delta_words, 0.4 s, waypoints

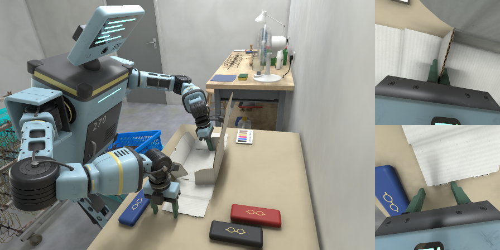R -127 620 582, 0 100 0, 96 0 -30, 64. L 67 616 960, 24 97 -7, -29 0 -96, 2. Base. Camera 1452, -4 45 89, 100 8 0

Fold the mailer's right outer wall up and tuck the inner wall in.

R right 4 down 2 away 8 tipaway 0 open 1 L left 1 down 21 away 2 tipaway 0 close 2 B500500500
